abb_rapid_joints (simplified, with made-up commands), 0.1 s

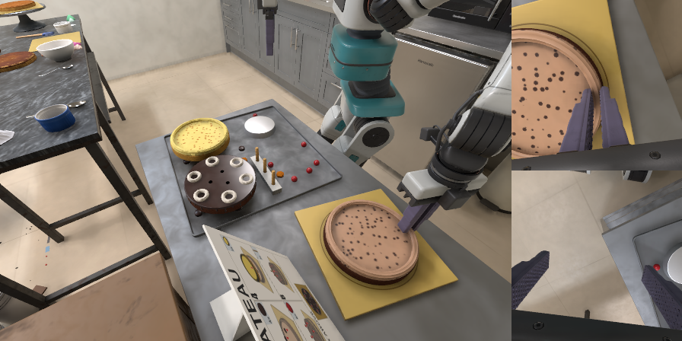R joints 95 16 -79 105 -82 100 -90, 373 -15 218, 0 0 -100, 0 100 0, 128. L joints 39 131 -102 98 -50 40 -131, 33 663 53, 1 0 -100, -96 -27 -1, 10. Torso joints 355. Base. Camera 332 985 545, 9 -70 -71, -100 -8 -5
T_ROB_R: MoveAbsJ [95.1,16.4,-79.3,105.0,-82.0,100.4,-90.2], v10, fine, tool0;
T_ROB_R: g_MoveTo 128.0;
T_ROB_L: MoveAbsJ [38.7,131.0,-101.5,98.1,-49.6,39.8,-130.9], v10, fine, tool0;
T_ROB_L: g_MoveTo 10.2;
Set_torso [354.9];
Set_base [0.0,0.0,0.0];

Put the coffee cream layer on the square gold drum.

T_ROB_L: MoveAbsJ [39.0,130.9,-101.8,98.2,-49.6,39.5,-131.1], v20, fine, tool0;
T_ROB_L: g_MoveTo 0.4;
Set_base [-0.2,-0.1,0.0];
